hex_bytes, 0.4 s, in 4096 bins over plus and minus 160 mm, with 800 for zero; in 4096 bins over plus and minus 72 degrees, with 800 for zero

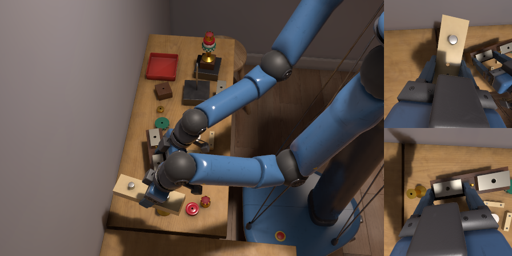R -95 1103 639, -47 88 -8, -17 0 99, 75. L -116 1004 481, -40 90 14, 33 0 94, 56. Base. Camera 1204, 0 82 57, 100 0 0

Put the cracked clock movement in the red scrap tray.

7F4800821800800800327800800800800800800838800800800
